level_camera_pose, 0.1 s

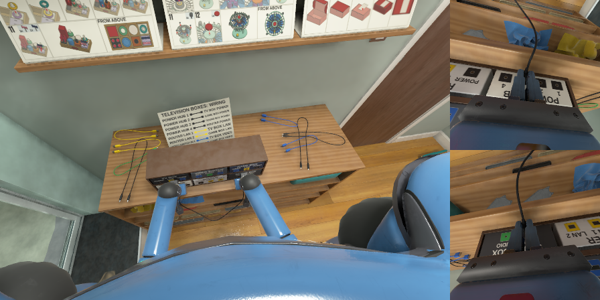R 85 877 349, -7 92 39, -99 0 -17, 10. L -229 876 310, -7 93 37, -98 -1 -17, 9. Base. Camera 919, 0 85 53, 100 0 0
R521719337493592539401500483010 L443719327493593537402499483009 B500500500

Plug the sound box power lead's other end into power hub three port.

R521719338493592539401500483000 L442719329493592538402500483000
